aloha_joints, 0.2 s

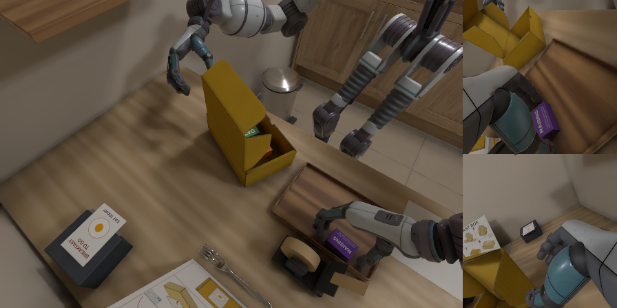R joints 33 22 -3 107 64 -60 32, 710 -138 936, 4 87 -49, 100 -4 1, 62, tips 22 18 154, 30 100 155, 6 100 155. L joints 87 76 -94 104 106 -31 -72, 613 386 812, 27 7 -96, -23 97 1, 81, tips 21 -8 153, 30 -109 155, 6 -109 155. Torso joints 489. Base. Camera 901 369 1381, -28 -48 -84, -86 50 0
[1.511, 1.323, -1.632, 1.821, 1.858, -0.548, -1.253, 0.68, 0.021, -0.008, 0.153, 0.030, -0.109, 0.155, 0.006, -0.109, 0.155, 0.573, 0.384, -0.045, 1.864, 1.123, -1.055, 0.558, 0.52, 0.022, 0.018, 0.154, 0.030, 0.100, 0.155, 0.006, 0.100, 0.155, 0.489, 0.000, 0.000, 0.000]

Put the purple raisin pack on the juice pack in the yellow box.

[1.512, 1.323, -1.633, 1.821, 1.857, -0.548, -1.252, 0.67, 0.021, -0.008, 0.153, 0.030, -0.109, 0.155, 0.006, -0.109, 0.155, 0.573, 0.384, -0.045, 1.864, 1.123, -1.055, 0.558, 0.52, 0.022, 0.017, 0.154, 0.030, 0.100, 0.155, 0.006, 0.099, 0.154, 0.489, 0.000, 0.000, 0.000]
